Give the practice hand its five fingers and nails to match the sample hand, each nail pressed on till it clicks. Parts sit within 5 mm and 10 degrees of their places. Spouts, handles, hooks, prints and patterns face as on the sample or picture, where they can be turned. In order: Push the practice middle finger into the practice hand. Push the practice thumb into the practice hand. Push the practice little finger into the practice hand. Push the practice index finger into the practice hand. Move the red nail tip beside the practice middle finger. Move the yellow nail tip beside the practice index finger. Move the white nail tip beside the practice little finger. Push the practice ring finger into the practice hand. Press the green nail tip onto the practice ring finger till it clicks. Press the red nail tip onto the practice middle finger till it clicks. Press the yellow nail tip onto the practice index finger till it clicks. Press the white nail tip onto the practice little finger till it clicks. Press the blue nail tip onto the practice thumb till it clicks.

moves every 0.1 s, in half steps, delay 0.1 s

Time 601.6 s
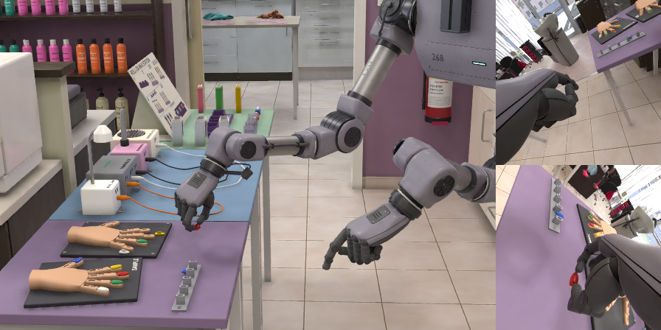C518 R463672674476596513449499414011t515527609i522561609m505545564r488543557l472539552e559628722 L549653572489599507598509519000t527417588i526390621m505459564r489463559l473463555e633631625

R504500501504472511500
R502500499501486504500
hold
R500500500500500500500
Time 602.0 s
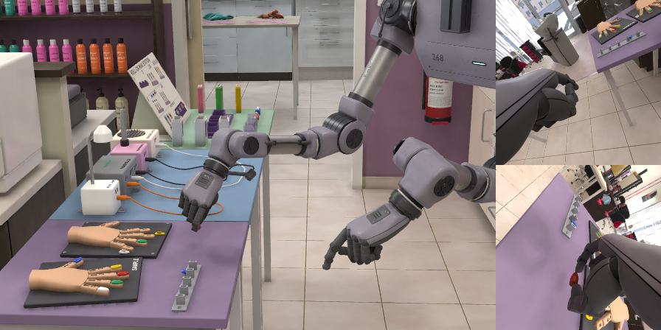C518 R464672674467594510467498406011t515527609i522561609m505545564r488543557l472539552e559629724 L549653572489599507598509519000t527417588i526390621m505459564r489463559l473463555e633631625

hold
hold
R500502500500502506500
R502504499502502514500
R504506499507502521500
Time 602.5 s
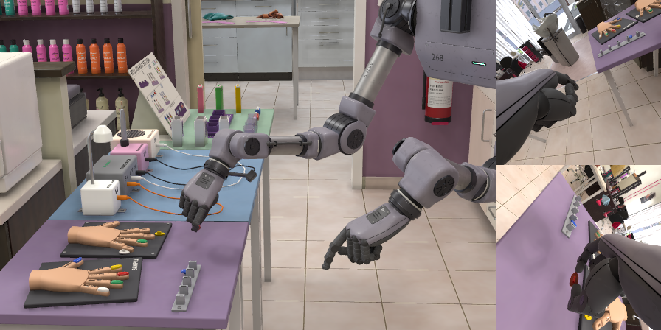C518 R464672674462592511466497406011t515527609i522561609m505545564r488543557l472539552e561630724 L549653572489599507598509519000t527417588i526390621m505459564r489463559l473463555e633631625

R504508499508502527500
R504508499508502531500
R504510501508504531500
R503508501508504531500
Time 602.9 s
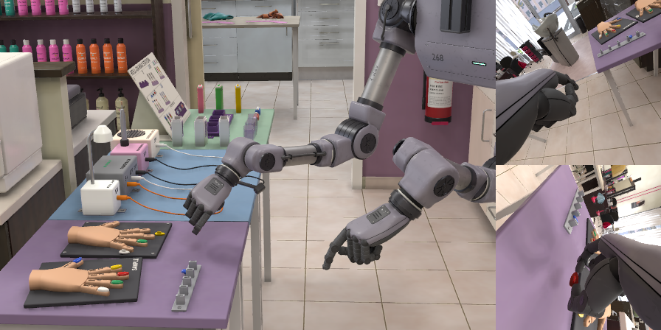C518 R464674674444581517464495407011t515527609i522561609m505545564r488543557l472539552e570633723 L549653572489599507598509519000t527417588i526390621m505459564r489463559l473463555e633631625

R502508499508504531500
R504508499506504532500
R504508499506506532500
R503508501507506527500
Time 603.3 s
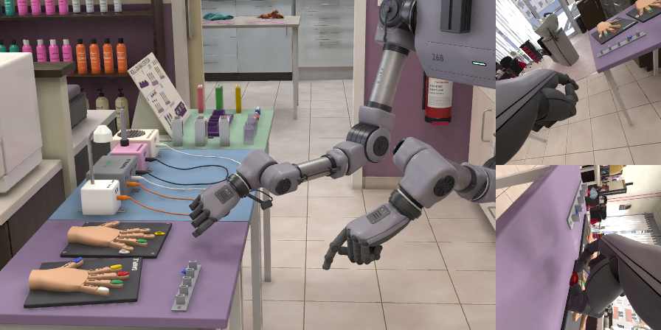C518 R464675674428565524462492408011t515527609i522561609m505545564r488543557l472539552e577635722 L549653572489599507598509519000t527417588i526390621m505459564r489463559l473463555e633631625

R501504502505504523500
R501504502505502523500
R502506499505502522500
R504508499504502520500
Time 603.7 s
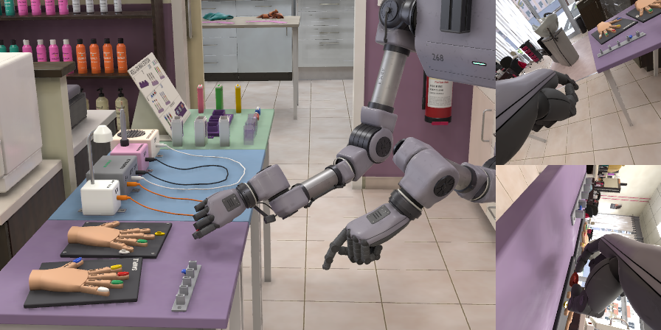C518 R464675674419551528461489408011t515527609i522561609m505545564r488543557l472539552e577636725 L549653572489599507598509519000t527417588i526390621m505459564r489463559l473463555e633631625

R502506499502502520500
R500506500503504522500
R500506500504504526500
R500506500503502522500
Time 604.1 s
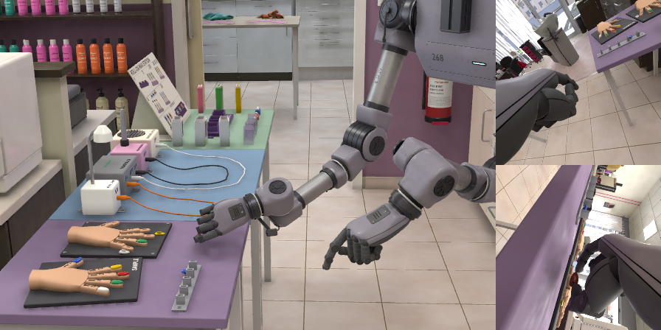C518 R464677674412536532461486409011t515527609i522561609m505545564r488543557l472539552e574636730 L549653572489599507598509519000t527417588i526390621m505459564r489463559l473463555e633631625

R500508500501500516500
R500510500
R500512500499500504500
R500516500
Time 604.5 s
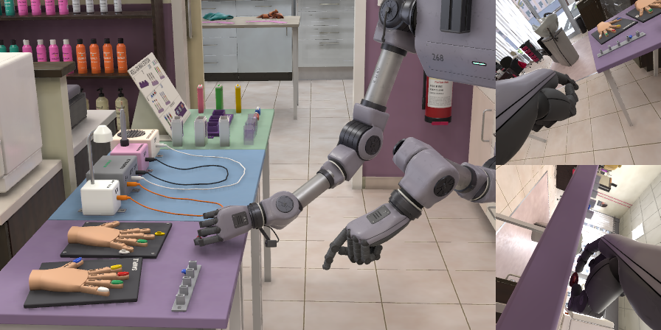C518 R464679674410529533462483409011t515527609i522561609m505545564r488543557l472539552e572635730 L549653572489599507598509519000t527417588i526390621m505459564r489463559l473463555e633631625

R500516500
hold
hold
hold
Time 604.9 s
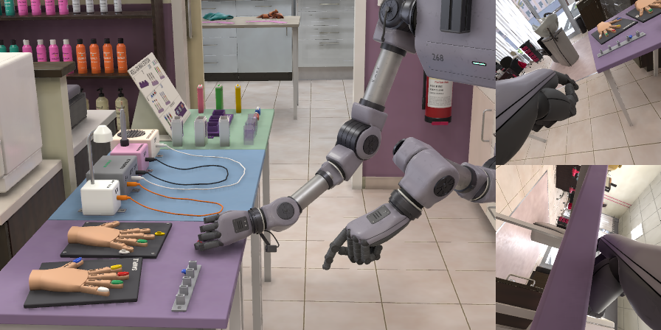C518 R464681674410528533462483409011t515527609i522561609m505545564r488543557l472539552e571635729 L549653572489599507598509519000t527417588i526390621m505459564r489463559l473463555e633631625

hold
R502502499t502505498i500496499
R506504498
hold
hold
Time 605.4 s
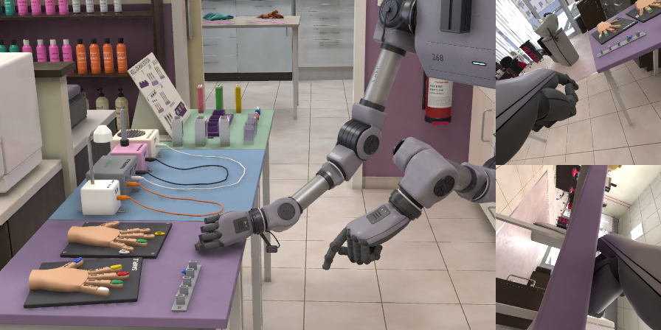C518 R465681674410528533462483409010t516528608i522562610m505545564r488543557l472539552e571635729 L549653572489599507598509519000t527417588i526390621m505459564r489463559l473463555e633631625

hold
R503502501
R506504500
hold
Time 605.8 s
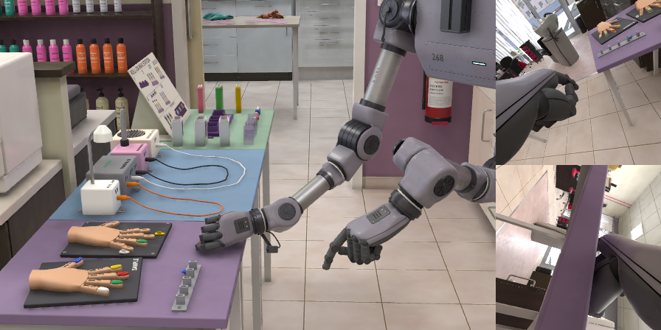C518 R466682674410528533462483409006t517531607i522559609m505545564r488543557l472539552e572635729 L549653572489599507598509519000t527417588i526390621m505459564r489463559l473463555e633631625

R502502499t499503500i500497499
hold
Rt499502500i500498499
Rt500502500i500498500
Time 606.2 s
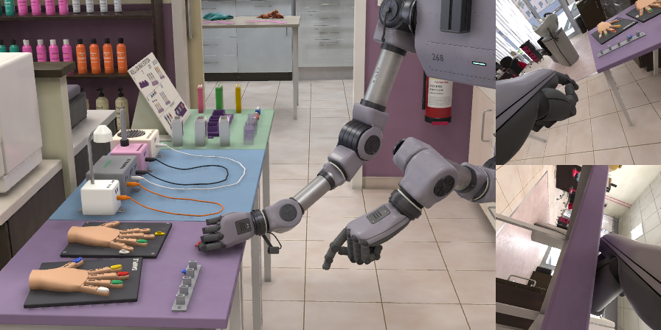C518 R466682674410528533462483409002t516533607i522556608m505545564r488543557l472539552e572635729 L549653572489599507598509519000t527417588i526390621m505459564r489463559l473463555e633631625

Rt500499501i500502502m500499503r500499502l500499502
Ri501505502m500500508r500499507l500499505
Rt500495501i501508501
Rt500493501i501510501m500500506r500499505l500499505
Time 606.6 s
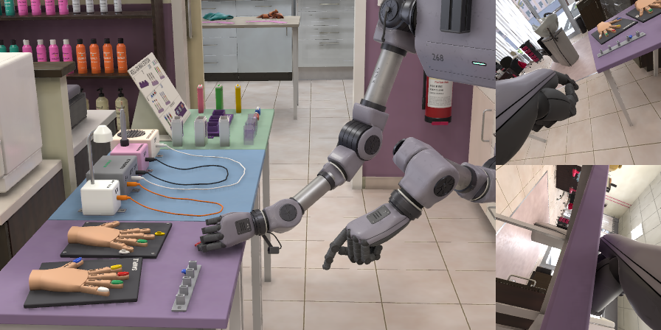C518 R466682674410528533462483409005t516532608i522560609m505544571r489541563l473538556e572635729 L549653572489599507598509519000t527417588i526390621m505459564r489463559l473463555e633631625

Rt500491501i501509500r500499503l500499504
Rt500494500
Rl500500501
hold
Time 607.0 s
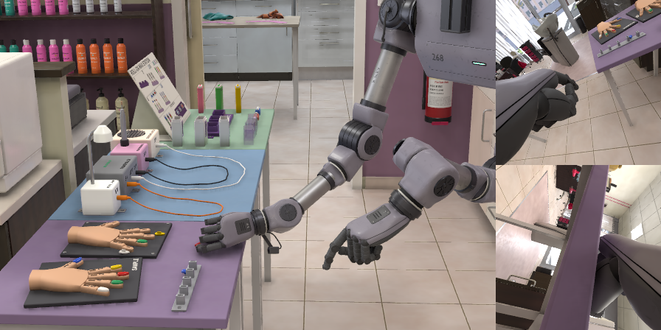C518 R466682674410528533462483409017t515524608i523569609m505544574r489540566l473538560e572635729 L549653572489599507598509519000t527417588i526390621m505459564r489463559l473463555e633631625

Rt500499500
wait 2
R506500500
R513496500
R515488500499500496500
R510480499500500494500
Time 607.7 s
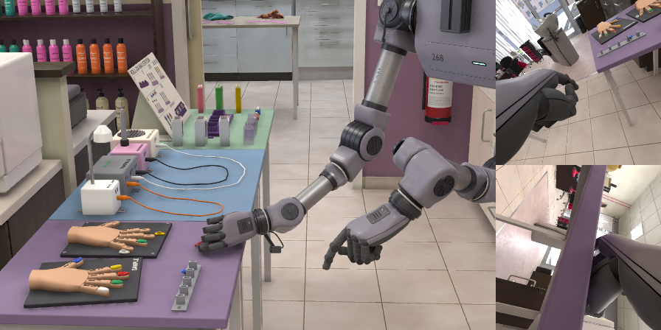C518 R468681674410530533462483409018t515523608i523569609m505544574r489540566l473538560e574636730 L549653572489599507598509519000t527417588i526390621m505459564r489463559l473463555e633631625

R506474498499500490500
R504474499498500488500
R500480500498498486500
R496488501496498482500
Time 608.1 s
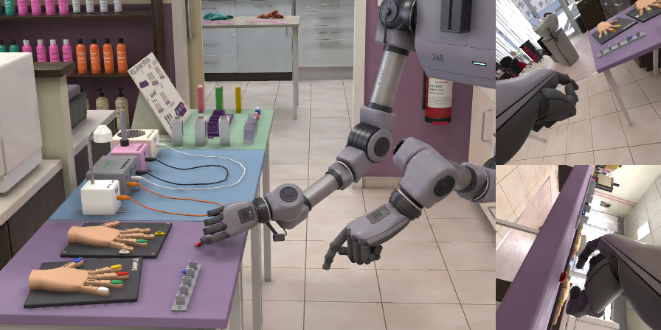C518 R469676674413538531461486409018t515523608i523569609m505544574r489540566l473538560e579637730 L549653572489599507598509519000t527417588i526390621m505459564r489463559l473463555e633631625

R492492502496498480500
R492494501496496480500
R492496502498498480500
R492498502498498480500
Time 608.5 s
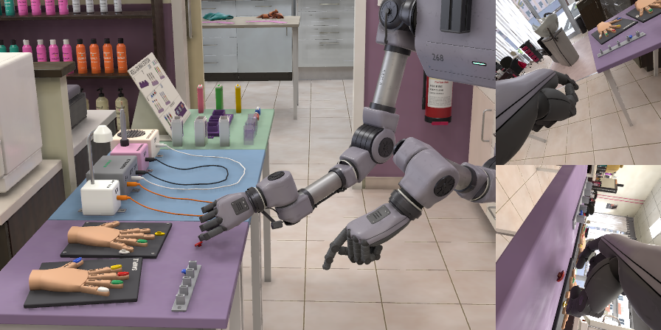C518 R467675674419552528461489408018t515523608i523569609m505544574r489540566l473538560e581637725 L549653572489599507598509519000t527417588i526390621m505459564r489463559l473463555e633631625

R494500502496498480500
R494498502495498478500
R494498502497496478500
R494498500495496478500
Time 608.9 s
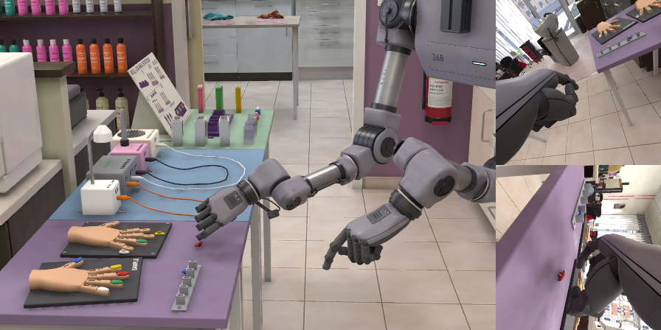C518 R466676674428565524462491408018t516523608i523569609m505544574r489540566l473538560e579636722 L549653572489599507598509519000t527417588i526390621m505459564r489463559l473463555e633631625

R492498502495498478500
R492496502495498477500
R492496501495496477500
R492496501495498478500
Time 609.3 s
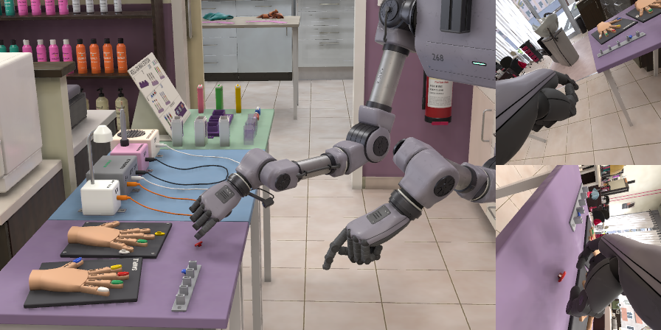C518 R465675674439577519463494407018t516523608i523569609m505544574r489540566l473538560e574635723 L549653572489599507598509519000t527417588i526390621m505459564r489463559l473463555e633631625

R492498502493498479500
R492498502493498479500
R492496502495498478500
R492496502495498478500
